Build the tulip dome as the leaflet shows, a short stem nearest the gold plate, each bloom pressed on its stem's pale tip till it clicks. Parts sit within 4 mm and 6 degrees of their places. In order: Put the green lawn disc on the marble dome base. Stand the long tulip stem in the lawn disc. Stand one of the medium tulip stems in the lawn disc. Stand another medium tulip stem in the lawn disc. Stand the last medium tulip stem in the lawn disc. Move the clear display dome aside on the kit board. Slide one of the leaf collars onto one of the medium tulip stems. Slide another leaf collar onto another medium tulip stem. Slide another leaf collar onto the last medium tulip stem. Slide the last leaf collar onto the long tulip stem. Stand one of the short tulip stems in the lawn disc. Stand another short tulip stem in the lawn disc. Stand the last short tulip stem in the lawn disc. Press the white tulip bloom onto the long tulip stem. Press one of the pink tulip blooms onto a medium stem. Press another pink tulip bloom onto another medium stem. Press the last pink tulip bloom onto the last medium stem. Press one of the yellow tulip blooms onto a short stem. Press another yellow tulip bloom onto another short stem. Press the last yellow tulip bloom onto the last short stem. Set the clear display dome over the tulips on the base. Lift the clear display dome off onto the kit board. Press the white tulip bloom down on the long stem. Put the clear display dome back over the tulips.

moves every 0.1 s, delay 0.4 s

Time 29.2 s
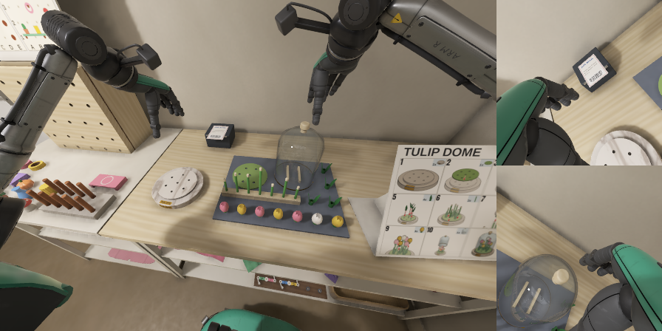C544 R537547349500600501520499598096t515488623i521606624m504606625r487607622l472604602e594533275 L443557352500600500480500402096t515512623i521394624m504394625r488393622l472396602e389558279 E512536

hold
E491500
E467498
E434497
E398495
E372494
E358493
E361493
E378494
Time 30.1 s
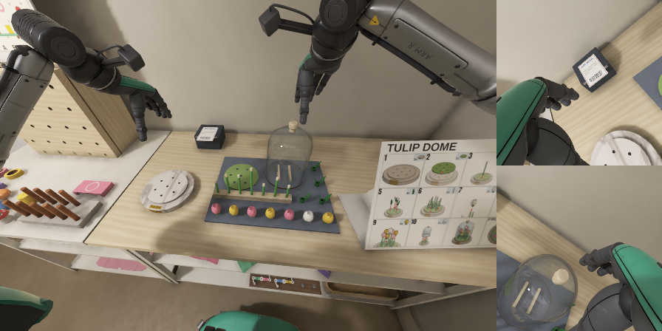C544 R520547353500600501506499600096t515488623i521606624m504606625r487607622l472604602e587533288 L426557343500600500494500400096t515512623i521394624m504394625r488393622l472396602e383558263 E504535

E410496
hold
hold
hold
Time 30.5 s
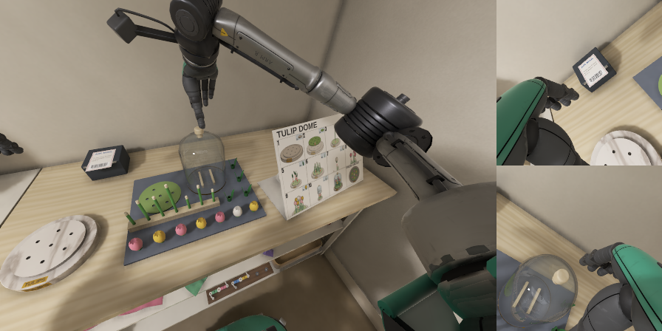C541 R452548345499600500453499588096t515488623i521606624m504606625r487607622l472604602e543534325 L377558288500600500547500412096t515512623i521394624m504394625r488393622l472396602e382559197 E472534

hold
hold
hold
hold
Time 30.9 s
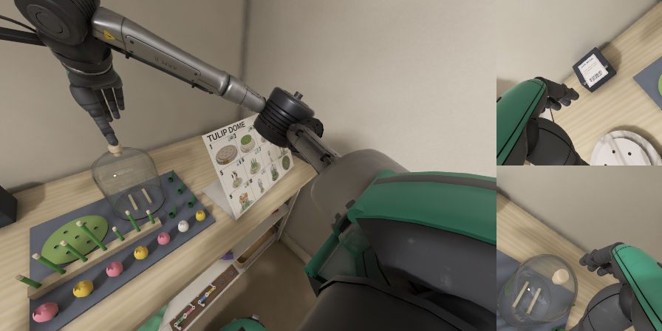C539 R426548330499600500433499575096t515488623i521606624m504606625r487607622l472604602e519535332 L367559257500600500566500425096t515512623i521394624m504394625r488393622l472396602e393560170 E458533

E504500
E520501
E547503
E580505
E613507
E639508
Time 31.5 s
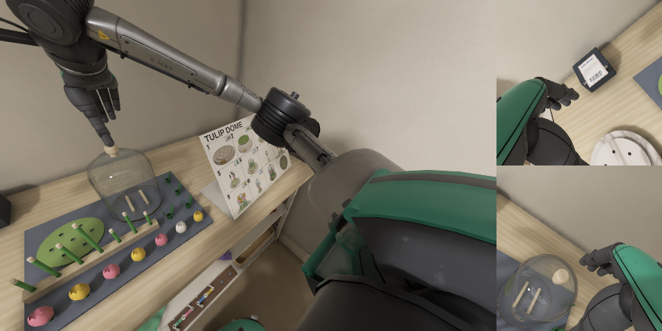C539 R427548331499600500434499575096t515488623i521606624m504606625r487607622l472604602e520535332 L367559258500600500566500424096t515512623i521394624m504394625r488393622l472396602e392560171 E459533

E658509
E667510
E666510
E655509
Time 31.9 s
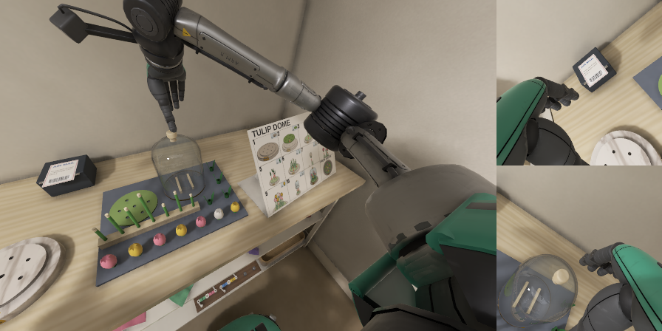C543 R470547351499600500467499594096t515488623i521606624m504606625r487607622l472604602e557534317 L387558305500600500533500406096t515512623i521394624m504394625r488393622l472396602e379559215 E481534

E635508
E607506
E573505
hold
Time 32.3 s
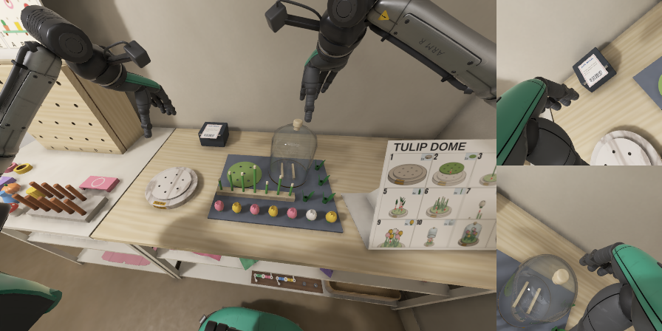C545 R552546343500600501532499595096t515488623i521606624m504606625r487607622l472604602e599533263 L459557359500600500468500405096t515512623i521394624m504394625r488393622l472396602e397558293 E519537

hold
hold
hold
hold
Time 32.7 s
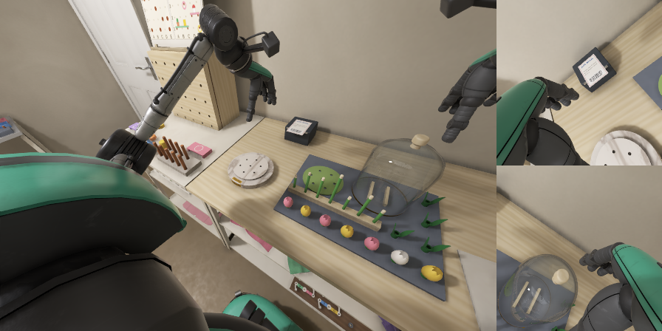C544 R590547316500600501564499577096t515488623i521606624m504606625r487607622l472604602e605533225 L509557365500600500435500424096t515512623i521394624m504394625r488393622l472396602e427558326 E541538

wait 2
B501502496
B503507483
L500500500 B507514465
B511520448
B514525437
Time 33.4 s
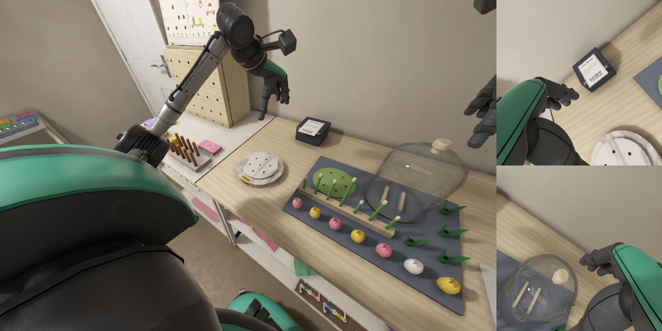C544 R592547314500600501566499575096t515488623i521606624m504606625r487607622l472604602e605533222 L512557364500600500434500425096t515512623i521394624m504394625r488393622l472396602e429558328 E542538

B515527431
B515527431
R500499499 B514524437
B511519449
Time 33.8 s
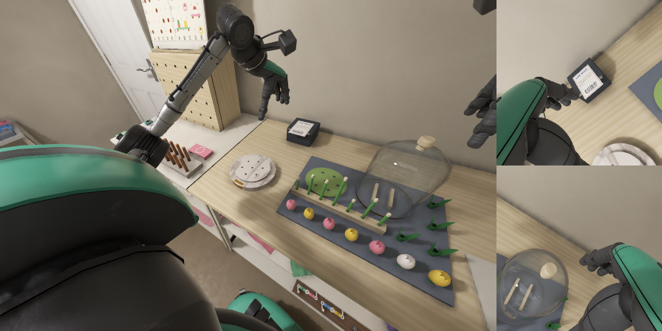C544 R592546314500600501566499575096t515488623i521606624m504606625r487607622l472604602e605533222 L512557364500600500434500425096t515512623i521394624m504394625r488393622l472396602e431558331 E542538

B507513465
B503506484
hold
hold
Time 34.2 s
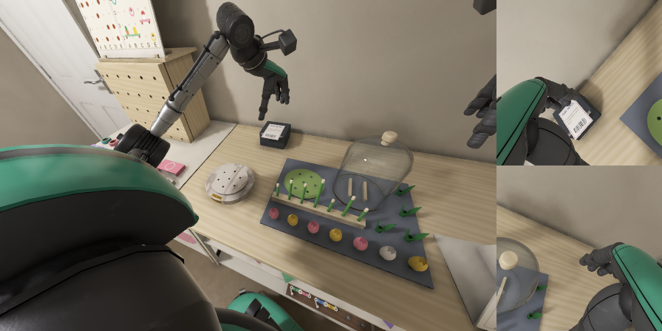C545 R592547314500600501566500575096t515488623i521606624m504606625r487607622l472604602e605533221 L512557364500600499434499425096t515512623i521394624m504394625r488393622l472396602e431558329 E542538

hold
hold
hold
Lm500501500
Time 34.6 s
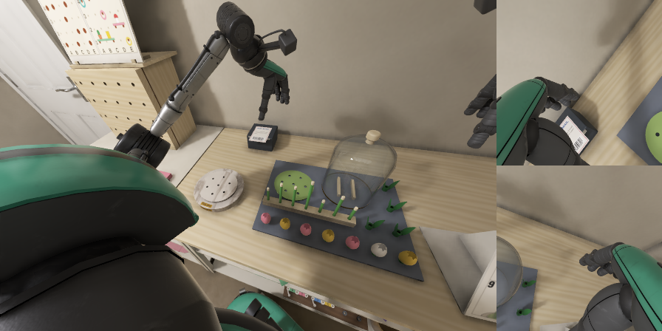C544 R592547314500600501566500575096t515488623i521606624m504606625r487607622l472604602e605533222 L512557364500600500434499425096t515512623i521394624m504394625r488393622l472396602e429558328 E542538

Li498500500m500515500r500508501l500502501
Li496500500m500547485r500538496l502520507
Li495500500m501556465r502563471l505552498
Lm502544453r502555450l507563471
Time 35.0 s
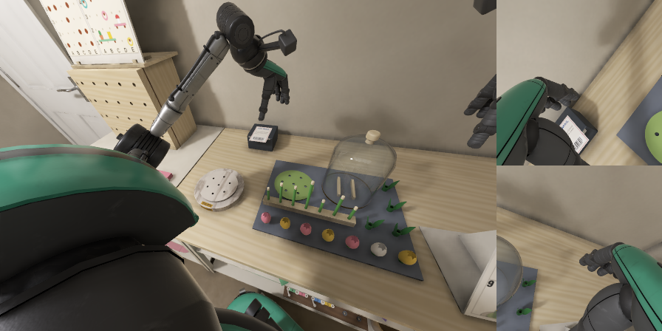C545 R592547314500600501566500575096t515488623i521606624m504606625r487607622l472604602e605533222 L512557364500600500434499425096t515512623i521394624m504394625r488393622l472396602e429558328 E542538

Li498500500m502519463r502529450l505543452
Lr501506471l503516462
Ll500501483
Lm500500498r501500497l501500497
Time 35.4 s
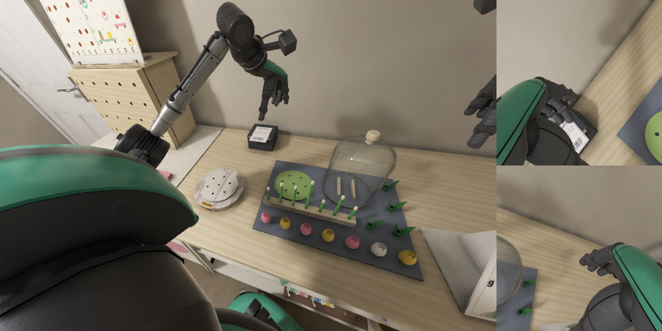C544 R592547314500600501566499575096t515488623i521606624m504606625r487607622l472604602e605533223 L512557364500600500434500425077t515512623i517395624m505446602r488445608l475432608e429558328 E542538

Rt500505501i500495501m500494500r500495500l500496502 L501503499499502499500t500495501i499505501m500500499l500499496
Rt500511501i500489501m500489500r500489500l500492504 L503509498498506498500t500489501i500511501
Rt500511501i500488501m500488500r500488500l500492504 L506517496497510497500t500488501i500511501
Rt500513500i500488500m500488500r500488500 L510524494496515495500t500487500i500512500
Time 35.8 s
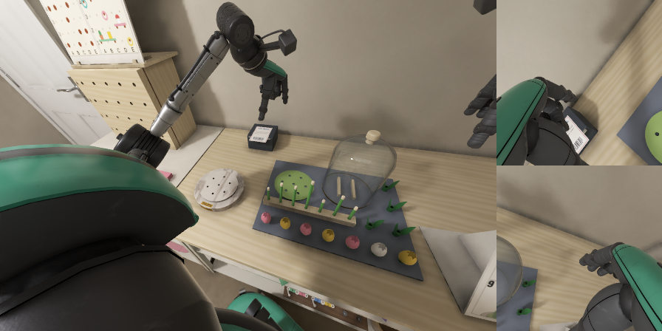C544 R592547314500600501566499575096t515488623i521606624m504606625r487607622l472604602e605533223 L512557364500600500434500425072t515512623i516395624m506456575r490460567l479462563e429558328 E542538

Rt500512500i500489500m500488500r500488500l501494503 L512529493494518495500t500488500i500513500
Rt500512500i500489500m500488500r500488500l501490503 L512531493493519495500t500487500i500513500
Rt500513500i500489500m500488500r500488500l500486502 L513532494493519495500t500486500i500513500
Rt500512500i500488500m500488500r500488500l500485501 L513532493493519495500t500488500i500512500
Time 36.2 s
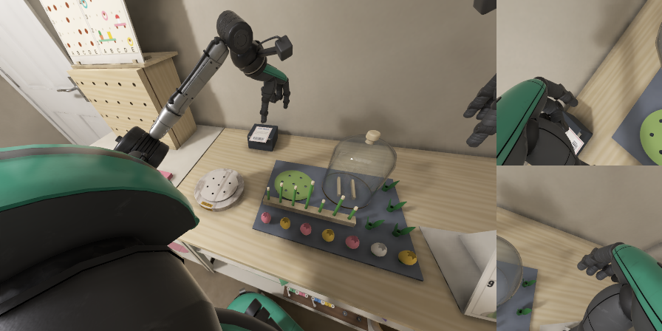C544 R592547314500600501566499575081t515499624i521594626m504595625r488595622l472597606e605533223 L514562363502600497427499432055t515501624i515406625m506456574r491460566l479461560e427561326 E542538

Rt500510500i500488500m500488500r500488500l500489500 L513532493493519495500t500490500i500512500
Rt500509500i500495500m500495500r500495500l500495500 L513531493493519496500t500491500i500512500
Rt500502500i500495500m500495500r500495500l500495500 L513532493492519497500t500492500i500504500
Rt500503500m500497500l500496500 L514531493492519498500t500492500i500505500
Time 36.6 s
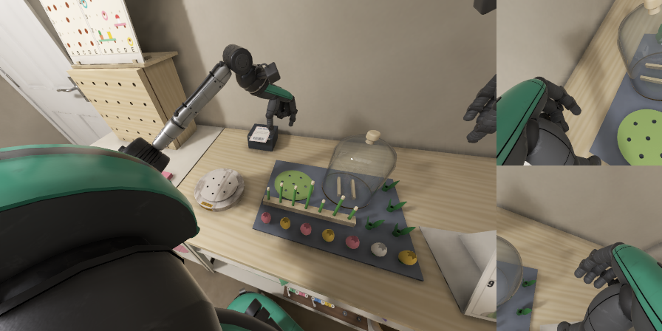C544 R592547314500600501566499575052t515514624i521580626m504580625r488581622l473584609e605533222 L519574360507599486411500453031t515486624i515422625m506456574r491460566l479461560e428567323 E542538

Rt500504499i500496499m500498499l500496500 L514532493492519498500t500495499i500507499
Rt502521494i500488497m500494498 L514531493492519499500t502479493i504525492m500500498r500500498l500499498
Rt500504500i500498500m500499500 L514532493491519499500t500499500i500501500m500500501r499500500l501500500
Rt501513497i500493499m500495500 L514531493492519500500t501483494i502514494m500500498r500499498l500500499
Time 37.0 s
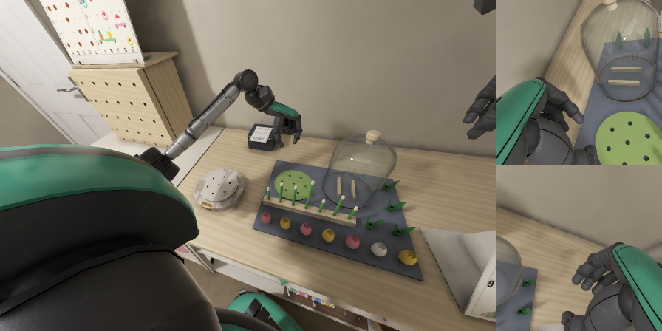C544 R592547314500600501566499575034t515522624i521571626m504571625r488572622l472575609e605533223 L524587357507596473402501478015t515475624i515433625m506456574r491460566l479461560e435573323 E542538

Rt499489503i500507502m500502501 L514532493492519501500t499509503i498487504m500500501r500500501l500500501
Ri500505501 L514531493492519501500i498491502
L513528493493517501500
L510521495495513501500
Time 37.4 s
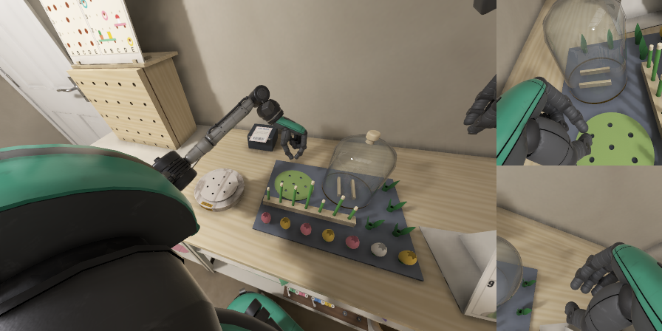C544 R592547314500600501566499575017t516533622i521564624m504567625r488570622l472572609e605533223 L530599354500592461400502505000t516464622i518445623m506456574r490460565l479461559e447577323 E542538

Rm500501500 L506513497497508501500
hold
hold
hold
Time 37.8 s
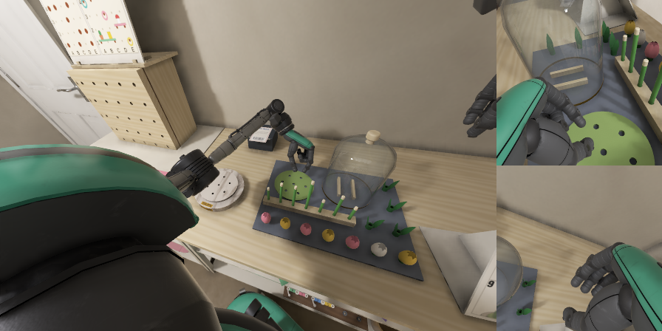C544 R592547314500600501566499575029t515525624i521569626m504569625r488570622l472572609e605533222 L535611351488587453404503529008t515470624i515436625m506456574r490460566l478461559e462576324 E542538

hold
L497505494
L495511489
L495514488501499500500
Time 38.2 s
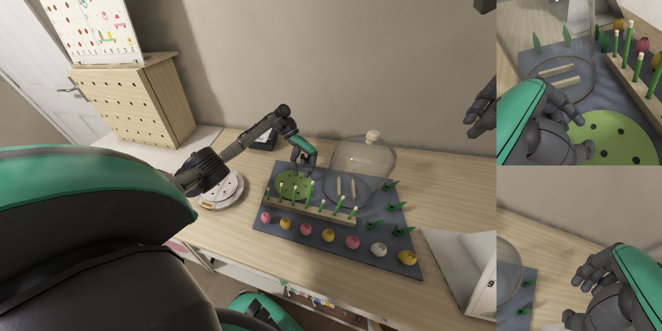C544 R592547314500600501566499575030t515524625i521569626m504569625r488570622l472572609e605533223 L536613350485586452406503534010t515471624i515436625m506456574r490460566l478461559e464575324 E542538

L497512492
L498510496
L499509498
L500506500
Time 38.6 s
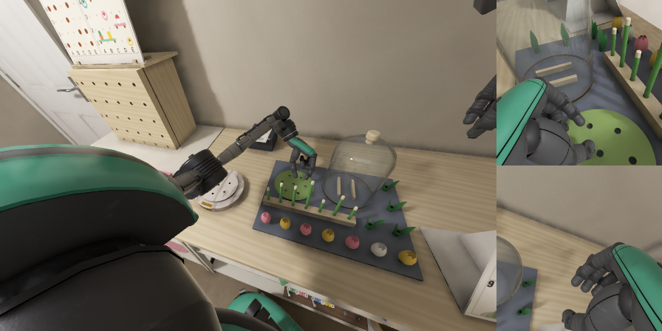C544 R592547314500600501566500575030t515524625i521569626m504570625r488570622l472572609e605533222 L534616347485586452406503534010t515471624i515436625m506456574r490460566l478461559e461578323 E542538

hold
L500500500
Lt500497500i500501500
Lt499495500i500503500
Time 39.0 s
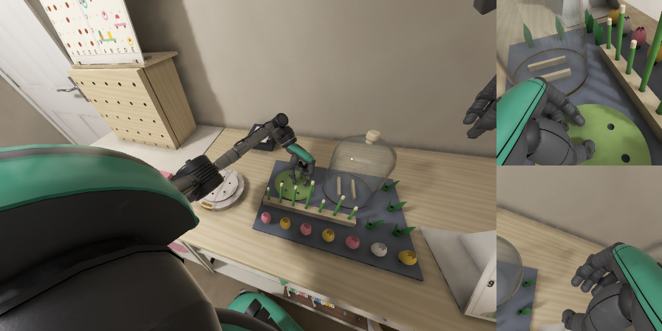C544 R592547314500600501566499575030t515524625i521569626m504570625r488570622l472572609e605533222 L534620346486587452406502533010t515471624i515436625m506456574r490460566l478461559e460580322 E542538

hold
Lt500495500i500499500
Lt500496500
Lt499496500
Lt499497499i500504499
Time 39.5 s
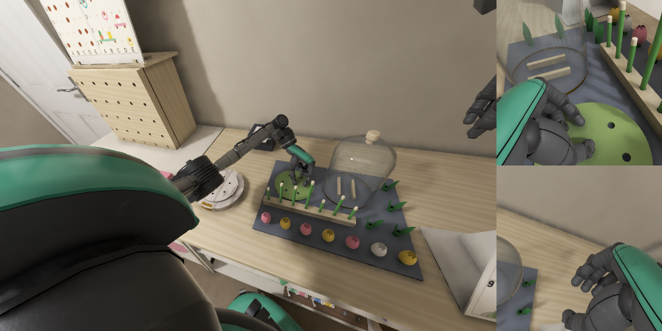C544 R592547314500600501566499575030t515524625i521569626m504570625r488570622l472572609e605533223 L534620346486587452406502533007t516468624i515437625m506456574r490460566l478461559e460580322 E542538

Lt500491497i502512497m500500498r500499498l501500498
Lt501484493i503520494m500500497r500500497
Lt500487495i502515495m500500497l501500497
Lt500492497i501510497m500500497r500500497
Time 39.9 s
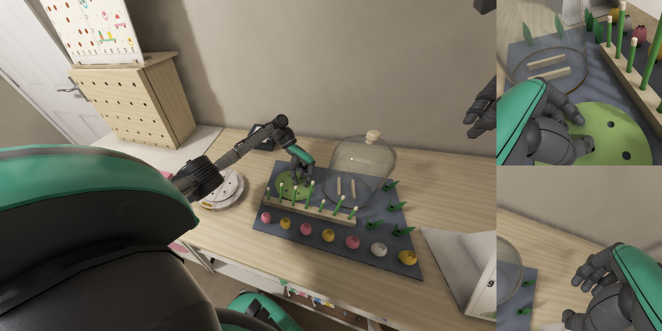C544 R592547314500600501566499575030t515524625i521569626m504570625r488570622l472572609e605533223 L534620346486587453406502533004t516465625i515435625m506456574r490460566l478461559e460580322 E542538

Lm500500497r500500497l500500498
Lm500500497l500500498
Lm500500497r500500497l500500498
hold
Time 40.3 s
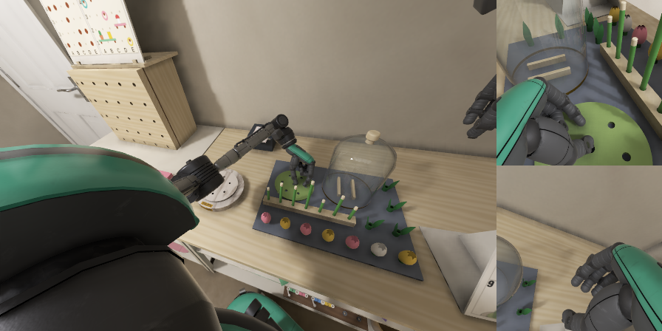C544 R592547314500600501566499575030t515524625i521569626m504570625r488570622l472572609e605533223 L534620346486587453406502533005t516466624i515436625m506456571r491460563l479461557e460580322 E542538

Lm500500497r500500497l500499498
L500495500
L500487500m500500497r499499498l500499498
L496480502500498500500
L489479506500495500500
L479482511500490500500m500499498r500499499l500499499
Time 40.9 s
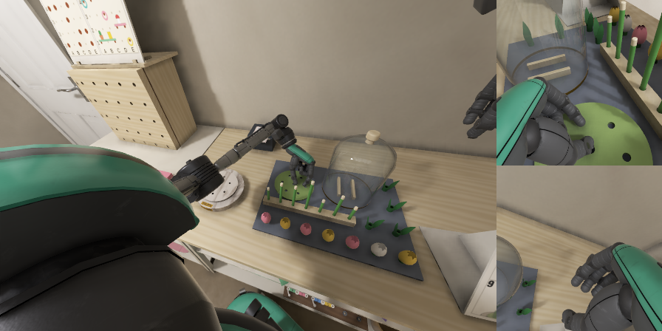C544 R592547314500600501566499575030t515524625i521569626m504570625r488570622l472572609e605533223 L534620346486587453406502533005t516466624i515436625m507456566r491460559l479460553e460580322 E542538

L469484517500485500500
L463484521500481499500
L461483522500480499500t500490497i501510497r500498499
L461483522499480500500t501488496i502512496
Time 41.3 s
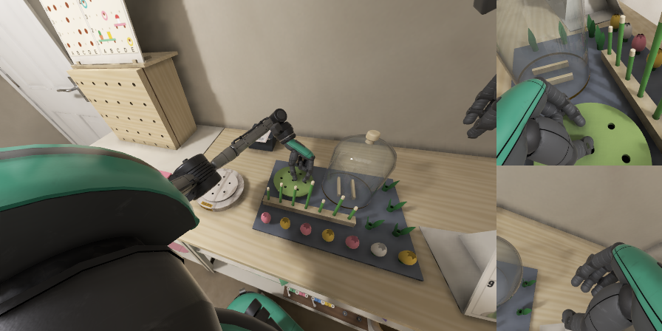C544 R592547314500600501566499575030t515524625i521569626m504570625r488570622l472572609e605533223 L531613348488587452404502529005t515466624i516436625m507456564r490459557l478459552e454579323 E542538

L462483522499480500500t501486496i502514496
L462484521500480500500t502484495i503516495e459488492
L461485520500480500500t502482494i502518494
L460487518500480500500t502480493i503519493
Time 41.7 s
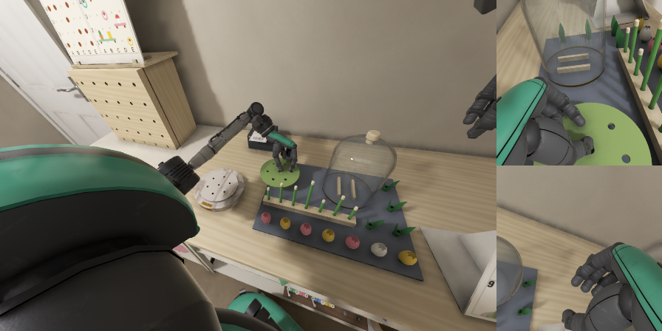C544 R592547314500600501566500575030t515524625i521569626m504570625r488570622l472572609e605533222 L518607355501587451400503503006t515466624i515436625m507455562r490458556l478458551e437578320 E542538

L460489516500480500500
L459492512500481500500
L458495509500481500500t502483494i502516494
L458500503499481500500t502485495i501515495
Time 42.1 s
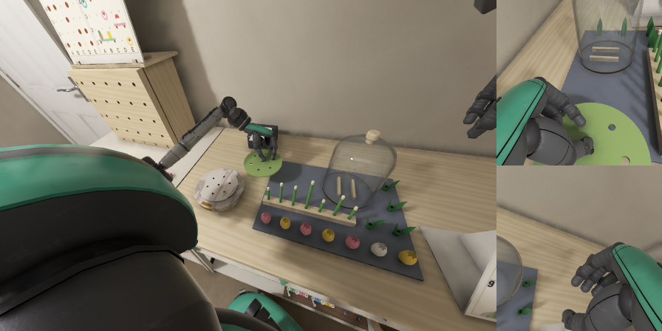C544 R592546314500600501566500575030t515524625i521569626m504570625r488570622l472572609e605533222 L502601364515587453403503475005t515466624i515437625m507455562r490457556l478458551e421573316 E542538

L456505498499480500500t503483494i502517494
L455509495500480500500t503481493i502518493
L453510494500480500500t503480493i503519493
L454510494500481501500
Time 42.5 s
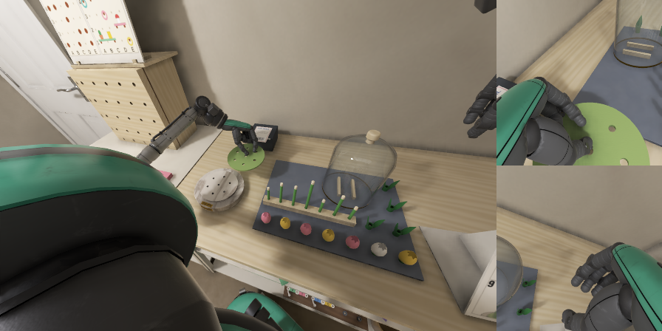C544 R592546314500600501566500575030t515524625i521569626m504570625r488570622l472572609e605533222 L486598369527587459414503450005t514466624i516437625m507455562r490457556l478458551e408571306 E542538

L454510494499481501500
L455510494499481500500
L455510493499480500500
L461509494500483500500
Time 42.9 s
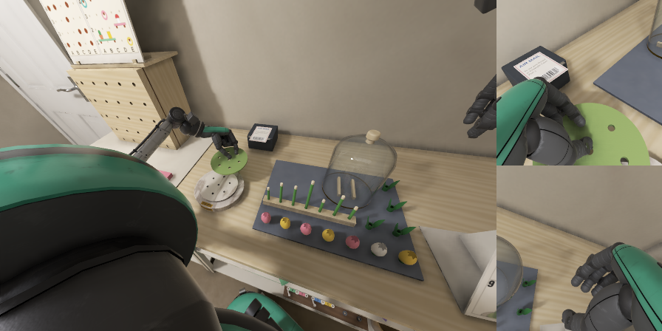C544 R592546314500600501566500575030t515524625i521569626m504570625r488570622l472572609e605533223 L469601367538587468431504428005t514466624i516437625m507455562r490457556l478458551e402578289 E542538

L470507495500487500500
L482504497500493500500
L492502499500497501500t502486495i501514495
Lt502491497i500509497
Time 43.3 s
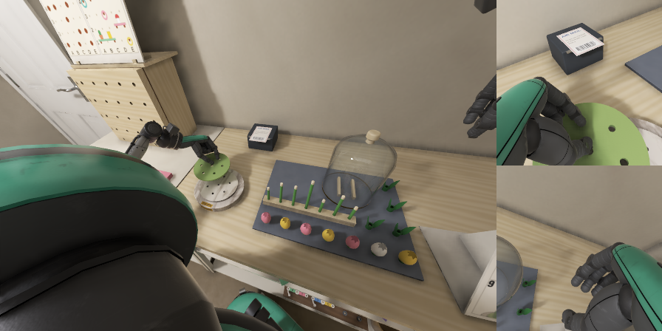C544 R592546314500600501566500575030t515524625i521569626m504570625r488570622l472572609e605533222 L451605365545587479453503412005t514466624i516437625m507455562r490457556l478458551e400582273 E542538

hold
hold
hold
hold
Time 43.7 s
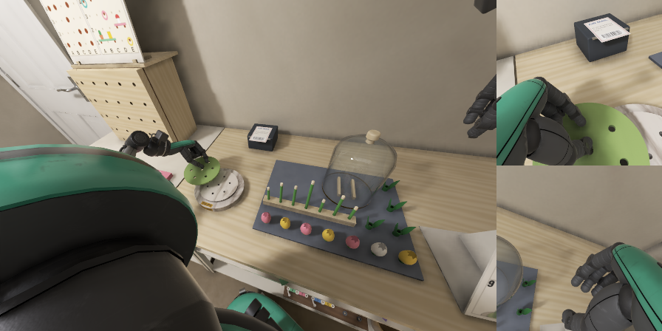C544 R592546314500600501566499575030t515524625i521569626m504570625r488570622l472572609e605533223 L445607365547587484462503408005t514466624i516437625m507455562r490457556l478458551e401583270 E542538

L508501494499499500500
L516504488498499500500
L524507482497498500500
L527508479497498499500
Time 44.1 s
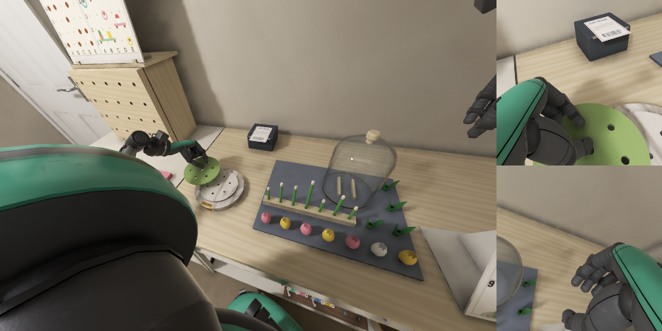C544 R592546314500600501566499575030t515524625i521569626m504570625r488570622l472572609e605533223 L445607365547587483462503408006t514467624i515437625m507455562r490457556l478458551e401583270 E542538

L528509477497498499500
L525509479497498500500
L518509486e500500491
L509509494
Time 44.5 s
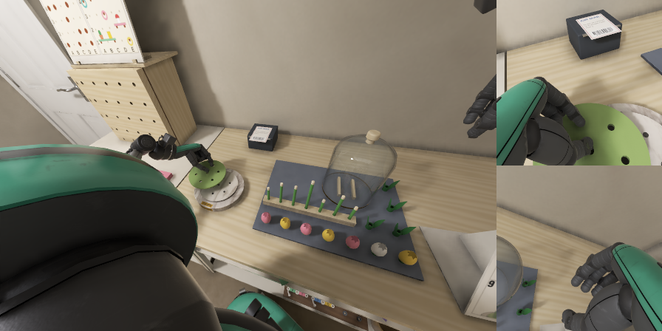C544 R592546314500600501566499575030t515524625i521569626m504570625r488570622l472572609e605533223 L453609358548586482464500407006t515467624i515437625m507455562r490457556l478458551e401585265 E542538

L503510498
L500509500
hold
L500502500
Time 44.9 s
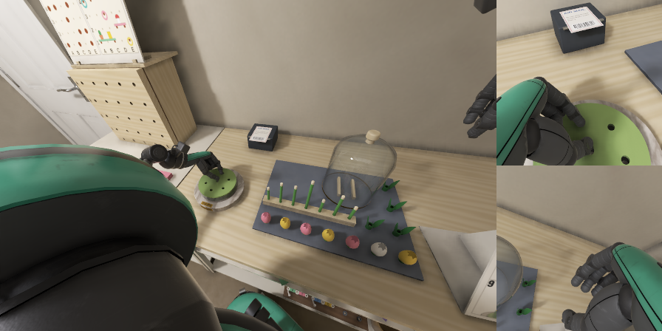C544 R592546314500600501566499575030t515524625i521569626m504570625r488570622l472572609e605533223 L461613353548586480466498406006t515467624i515437625m507455562r490457556l478458551e402585261 E542538

Lt501488496i501510497
Lt501489497i501509498
Lt501487496i502511497
L499501500t501484495i502514496
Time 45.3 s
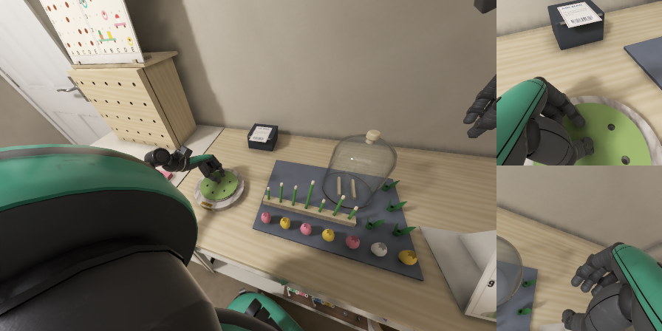C544 R592546314500600501566499575030t515524625i521569626m504570625r488570622l472572609e605533223 L461615353548586480465498406006t515467624i515437625m507455562r490457556l478458551e403586261 E542538

L498501500500501500500t502482494i503516494
L497501500t502480493i503518493
Lt502480493i503519493
hold
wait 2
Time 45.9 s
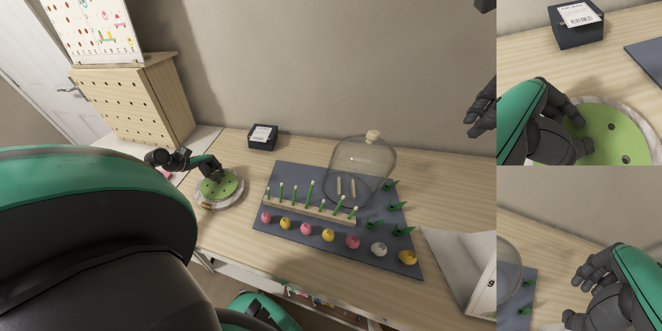C544 R592546314500600501566499575030t515524625i521569626m504570625r488570622l472572609e605533223 L460615353548586480465498406006t515467624i516437625m507455562r490457556l478458551e403586261 E542538

L500500499t501485495i502514495m500500502r500501502l501501501
Lt500496498i500505498m500501507r500501504l501503503
Lt500503500i500499500m500500507r500503507l501502507
L500500500t500504500m500501509r500502508
Lt500504500i500498500
Lt499504500i499498500l500500502
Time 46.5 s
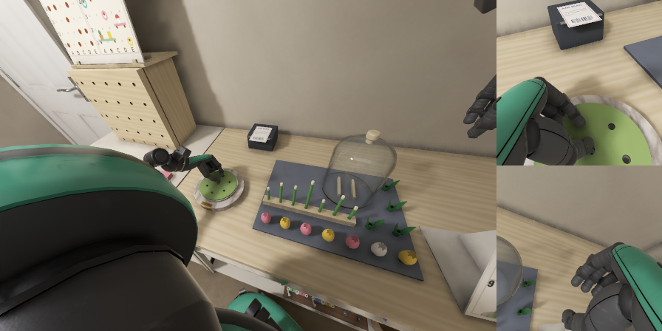C544 R592546314500600501566499575030t515524625i521569626m504570625r488570622l472572609e605533223 L460615352548586480465498406006t515467624i516437625m507456565r490458558l479459552e402586261 E542538

L500495500i499498501m499500502
L500486500t500498500i499500500
L504479498500502500500t501490498i501507498m500500499r500500499l500500499
L510478496500505501500t502483495i503515495m500500497r500500497l500500497
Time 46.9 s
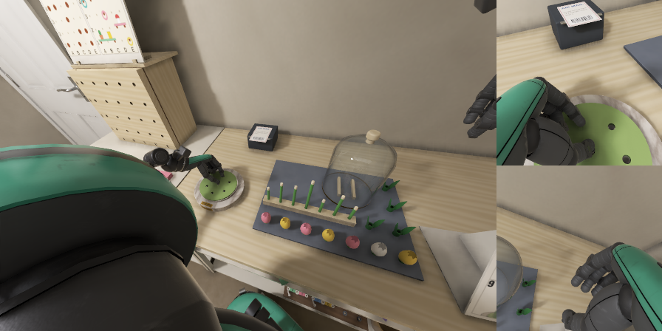C544 R592546314500600501566499575030t515524625i521569626m504570625r488570622l472572609e605533223 L460615352548586480465498406010t515471624i516436625m507457573r490460565l479461558e402586261 E542538

L522479492501509501500t500498500i500502500m500500501r500500501l500500501
L534480487501514502500t500496499i500504499m500500499r500499499l501500500
L544480483502518502500t499510503i498492503m500500502r500500502l500500502
L547480482502520503500
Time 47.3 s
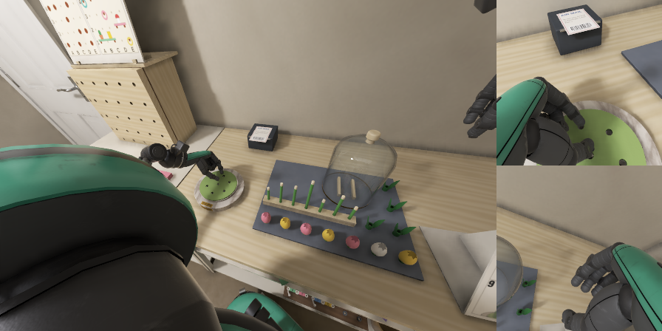C544 R592546314500600501566499575030t515524625i521569626m504570625r488570622l472572609e605533223 L462608352547586479462498408000t516463623i516441623m506457573r490460564l479461558e401585263 E542538

L548480481502520503500l500500501
L547480481502520503500
L547480481503520502500
L548480481503520501500
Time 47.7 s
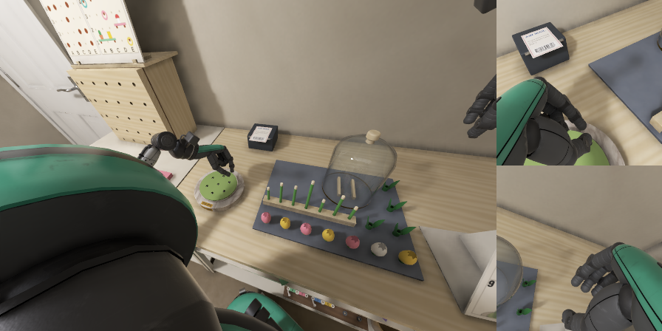C544 R592546314500600501566499575030t515524625i521569626m504570625r488570622l472572609e605533223 L477601346538588471442498418004t515467624i516439625m506457574r490460565l478461559e400582273 E542538

L548480481503519501500e508474550
L548479481503519501500
L543481483503518500500
L536484486503515500500
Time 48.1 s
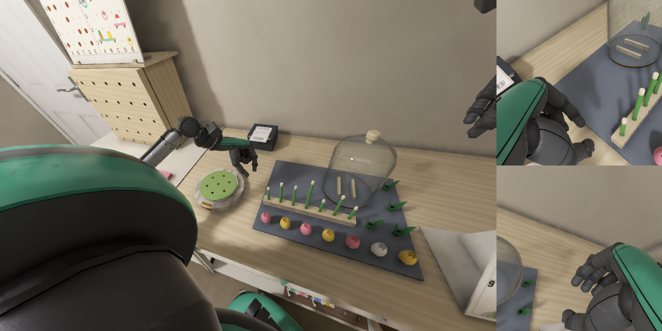C544 R592546314500600501566499575030t515524625i521569626m504570625r488570622l472572609e605533223 L495593338526590465422498437007t515470624i515437625m506457574r490460566l479461559e401576290 E542538

L530487488502512499500
L527488489502510499500e518482525
L529487489502511499500e532512521
L534486487502513499500e546530520
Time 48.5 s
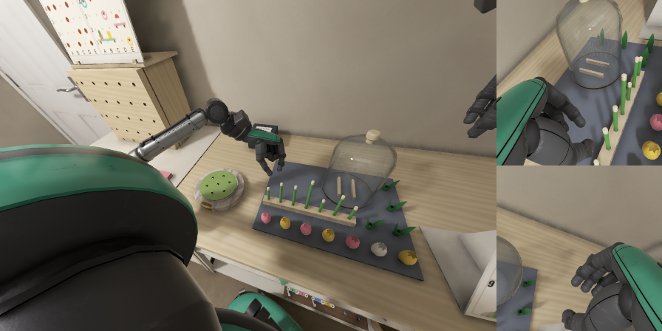C545 R592546314500600501566499575030t515524625i521569626m504570625r488570622l472572609e605533222 L512586331515592464409498459008t515470624i515437625m506457574r490460566l479461559e406562310 E542538

L534486486502514500500
L529488488502512500500
L519491492502508500500
L509495496
